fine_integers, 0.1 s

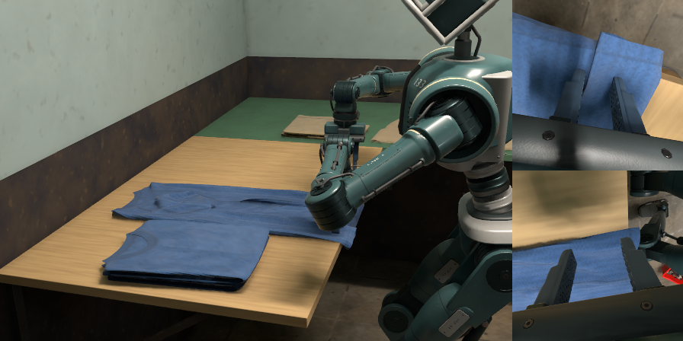R 320 -160 899, 0 6 -100, -100 -2 -1, 49. L 307 86 818, 1 2 -100, -3 100 2, 28. Base. Camera 118 1576 1489, 24 -91 -33, -97 -25 -3
31985,-16031,89873,-22131,21596,650,4927,30728,8596,81842,-460,31357,282,2807,0,0,0

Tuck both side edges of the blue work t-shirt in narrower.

31985,-16030,89876,-22131,21596,649,4927,30728,8892,81844,-451,31363,265,2521,18,0,0
